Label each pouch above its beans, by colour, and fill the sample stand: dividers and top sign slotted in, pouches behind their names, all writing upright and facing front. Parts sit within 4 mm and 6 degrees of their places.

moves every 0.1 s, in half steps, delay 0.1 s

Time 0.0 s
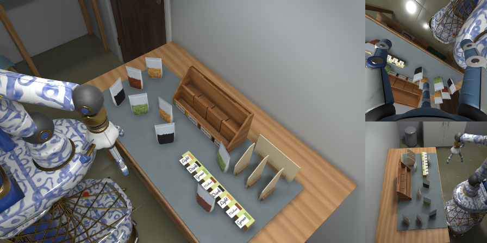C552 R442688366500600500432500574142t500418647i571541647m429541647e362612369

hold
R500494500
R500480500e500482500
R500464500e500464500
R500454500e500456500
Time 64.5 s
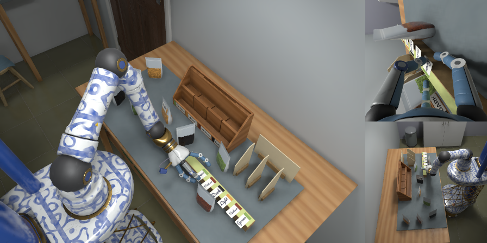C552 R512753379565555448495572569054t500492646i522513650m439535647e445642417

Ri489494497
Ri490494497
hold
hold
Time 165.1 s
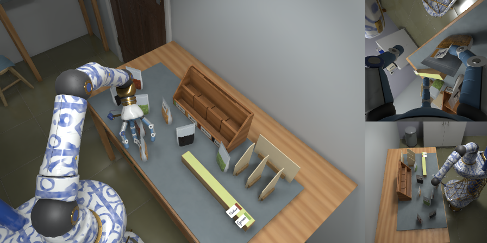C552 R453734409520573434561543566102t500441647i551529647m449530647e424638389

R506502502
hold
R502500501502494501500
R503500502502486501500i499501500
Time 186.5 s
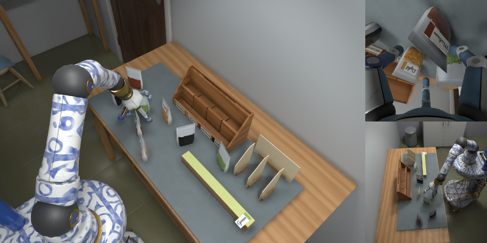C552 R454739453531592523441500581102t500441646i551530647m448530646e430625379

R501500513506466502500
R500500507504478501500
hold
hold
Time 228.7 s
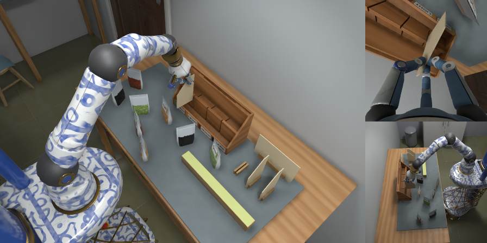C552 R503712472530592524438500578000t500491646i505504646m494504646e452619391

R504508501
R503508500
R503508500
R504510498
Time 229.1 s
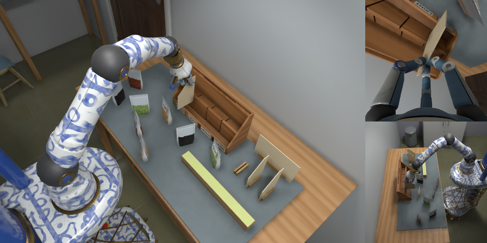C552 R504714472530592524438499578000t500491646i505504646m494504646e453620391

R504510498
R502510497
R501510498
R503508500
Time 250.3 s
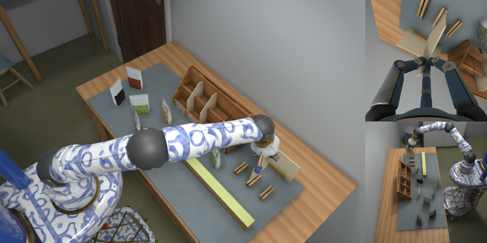C552 R569709387533591525439501579000t500491646i505504646m495504646e478630338

R428442593500502507500
R429446594501502508500
R428448596503504509500
R430460597503502509500
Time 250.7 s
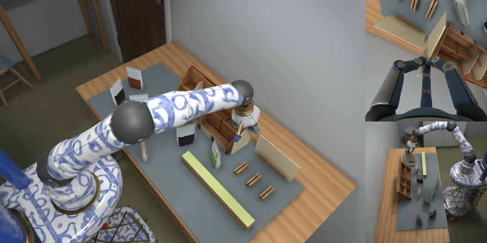C552 R553697408528593524441497581000t500491646i505504646m495504646e470620348

R433476592503500507500
R434506581
R435532572500496500500
R444556559499494494500
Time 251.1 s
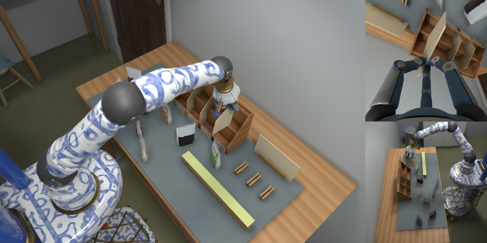C552 R538698426526593525440495580000t500491646i505504646m495504646e466616356

R455566547499494492500
R468556531499494492500
R485534519499496494500
R493516507500498497500
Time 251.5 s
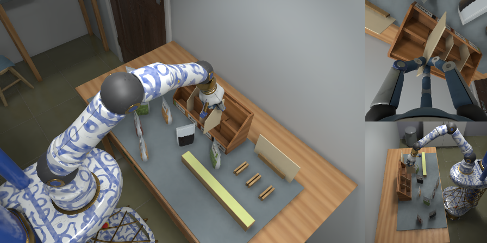C552 R531710434530592525437499578000t500491646i505504646m495504645e465616363

hold
hold
hold
hold
R509504504497502500500
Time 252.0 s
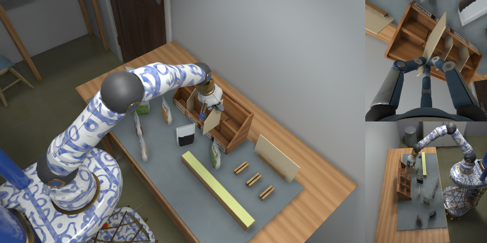C552 R531710434530592525437499578000t500491646i505504646m495504645e464616363

R516508509496502502500
R515510510496500502500
R508508506
R504508501
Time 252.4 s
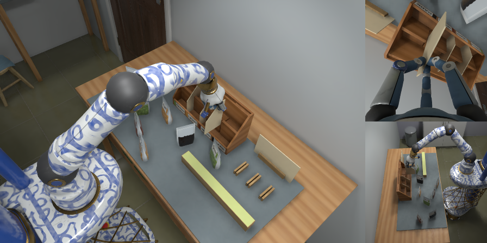C552 R533712436529593523437500578000t500491646i505504646m495504646e467619365

R503510500
R503510500
R501510498
R501510498m526484477
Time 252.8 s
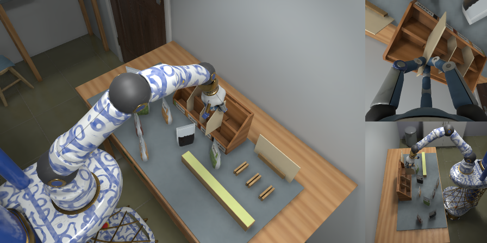C552 R534714436529593523438501578000t500491646i505504646m495504645e468620366

R503508500
R503508500
R503508500
R504510498
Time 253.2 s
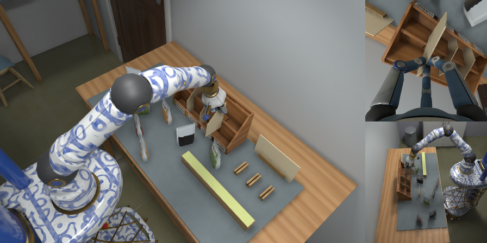C552 R535716435529593523438501578000t500491646i505504646m495504646e469621366

R504510498
R503508502
R504504505
hold
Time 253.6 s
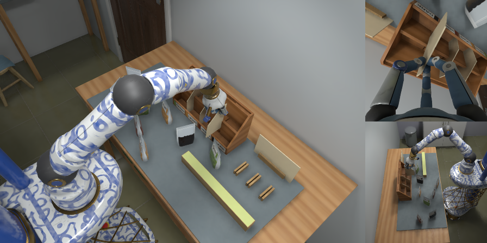C552 R535718436529593523437500578000t500491646i505504646m495504646e470622366

R502500501
hold
hold
hold
R510500510
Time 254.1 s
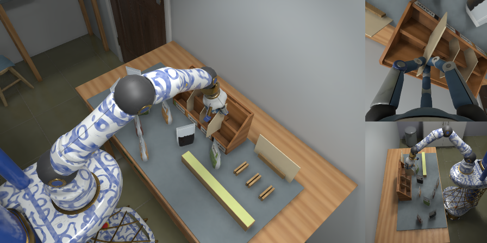C552 R536718436529593523438500578000t500491646i505504646m495504646e470623367

R521500519500502497500
R526504523501502496500
R523502523501500496500
R519502518501500496500
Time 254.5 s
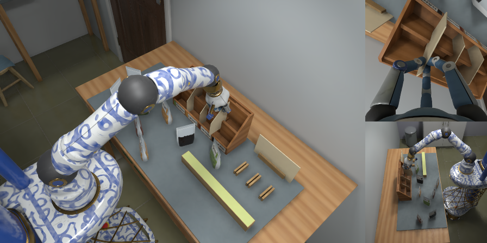C552 R539719439531592523438501579000t500491646i505504646m495504646e472626370

R517504514
R511510508502500497500
R505516503e508510499
R502520501
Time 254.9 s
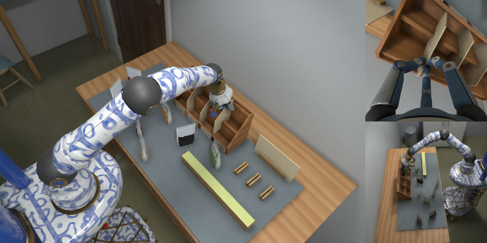C552 R543720443533592523438502579000t500491646i505504646m495504646e473629372

R500524500
R500526500
R500528500
R500522500
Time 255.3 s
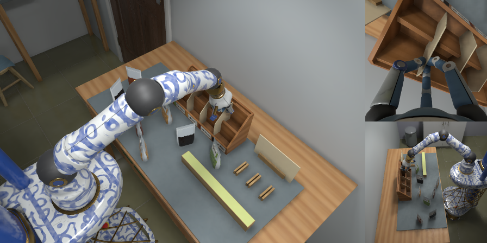C552 R543726443533591524438502579000t500491646i505504646m495504646e475632373

R498516499
hold
R500502500
hold
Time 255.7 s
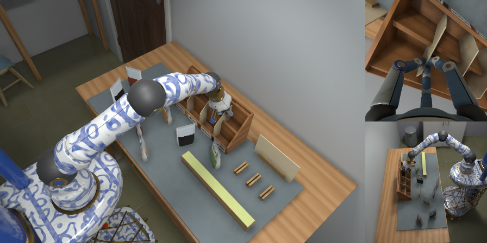C552 R543729443533591524438502579000t500491646i506504646m495504646e476633373

hold
Rt500518490i478486483m521487484
Rt500506497i492495495m508495495
R500500500t500499500i501500500m499500500
Rt500499500i501501500m499501500
R500500500t500499499i501501499m499501499
R498496499t500498499i502501499m498501499
R493480495t500495500i506503500m495502500
R487464491500502500500t500487500i511505501m489505501
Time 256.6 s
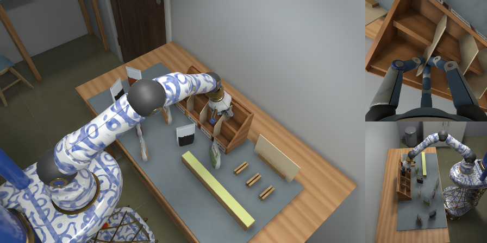C552 R543728442533591524438502579005t500487646i508506646m492506645e475631373

R482464490502508504500i511505501m489505501
R477474494503518509500t500493500
R462484498507532515500i505502500m495502500
R443490502509544519500
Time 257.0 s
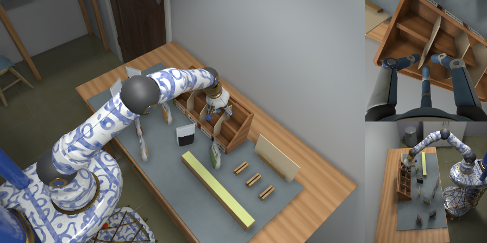C552 R538722441531592522446498584028t500476646i518511647m482511646e471625372

R424494503508550520500
R412498504508552520500
R404500504508552520500
R402500505507552522500
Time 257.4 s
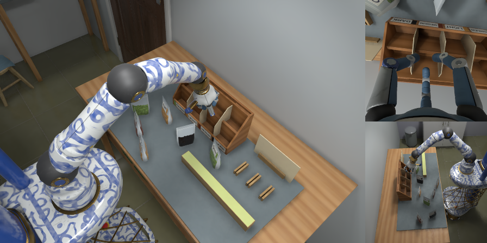C552 R523721441526595519478487597031t500476646i520512647m480511646e464619375

R402500507505554521500
R405502507503554519500
R403502506503554519500
R402502505502554518500
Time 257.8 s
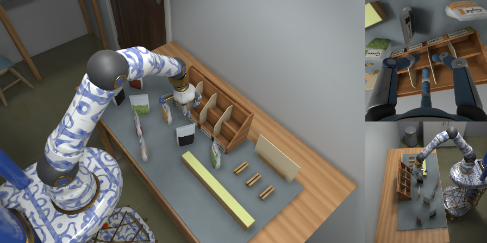C552 R499721443518598513525483595031t500476646i520512647m480511646e450611379

R402502505500554517500
R401502506500556517500
R402504507499556516500
R401506506496556517500
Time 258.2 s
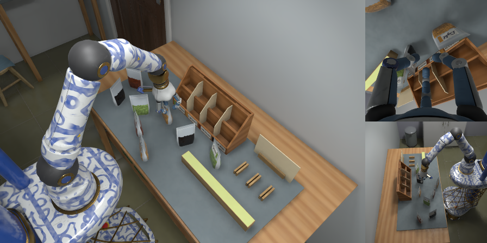C552 R480722443511599509559486580031t500476646i520512647m480511646e443608382

R405508507497554515500
R409512505498554513500
R419520504496550512500
R436522504496542509500
